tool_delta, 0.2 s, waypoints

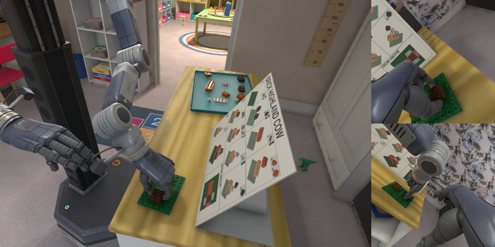R -242 384 334, 42 90 -14, 89 -44 -14, 96, tips 15 -12 123, 21 106 124, 4 106 125, -13 107 122, -28 104 102. L -46 506 341, 2 100 1, -94 1 33, 15, tips 15 -25 124, 15 -65 125, 7 -45 63, -11 -43 56, -22 -42 51. Base. Camera 1311, 3 61 80, 100 -6 0

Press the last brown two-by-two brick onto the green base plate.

R499501501501500500500i500500500r500500500 L499501514499500500486t504468488i506530487m500500500r500500500l501500500 B501500500
